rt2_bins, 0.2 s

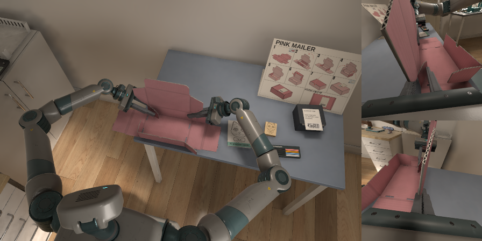R 675 -102 53, -1 83 -55, 100 1 0, 2. L 665 86 39, 0 -86 -50, -100 0 0, 30. Base. Camera -22 -260 1207, 49 15 -86, 24 -97 -3

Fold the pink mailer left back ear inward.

0 128 128 128 128 128 128 255 128 128 128 128 128 128 195 128 128 128
